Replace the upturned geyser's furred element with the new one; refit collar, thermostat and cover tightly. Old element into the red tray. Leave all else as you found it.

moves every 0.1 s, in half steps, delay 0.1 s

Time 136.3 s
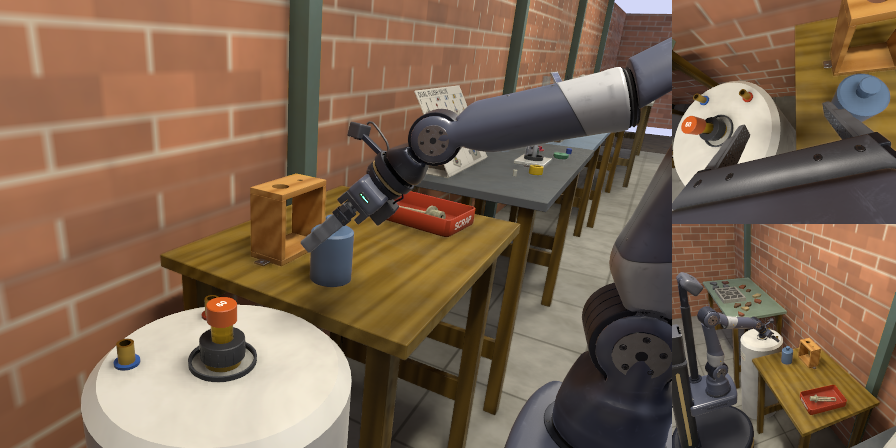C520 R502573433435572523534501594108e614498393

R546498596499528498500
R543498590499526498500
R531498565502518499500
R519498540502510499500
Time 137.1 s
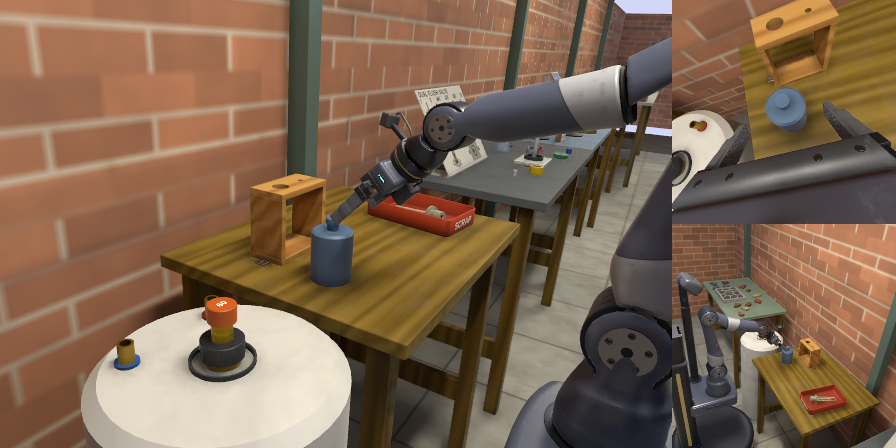C520 R514572458443573538556501583108e613498392

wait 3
R500500500
R498500501
hold
R500500500
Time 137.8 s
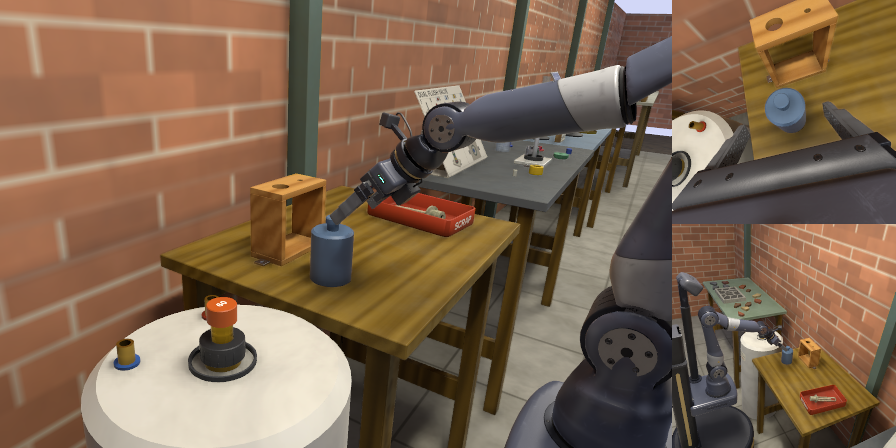C520 R514572459443573538556500583108e613498392

hold
hold
R485526510
R470552521
R465566524
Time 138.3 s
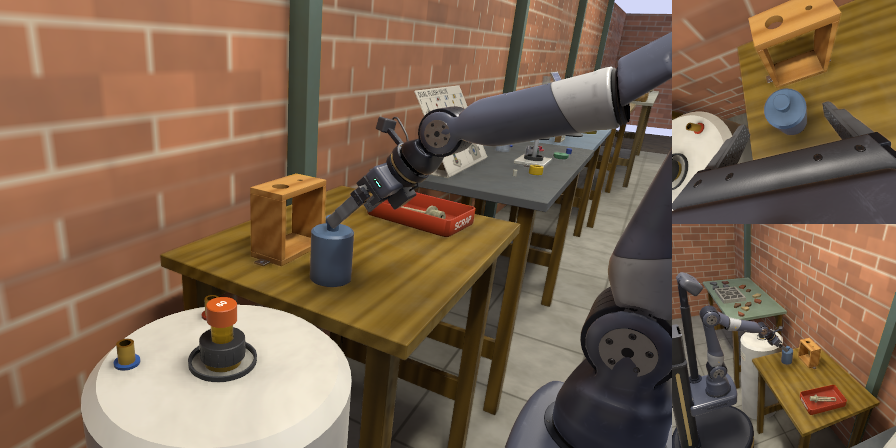C520 R512576460443573538556500583108e611498393

R465564524
R465564524
R469558522
R477542517
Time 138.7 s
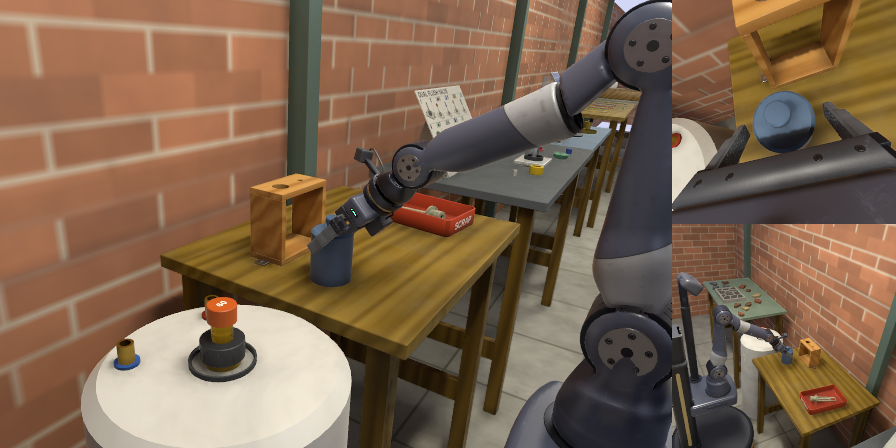C520 R504590465443573538556500583108e597499403

R489522509
hold
R500500500
hold
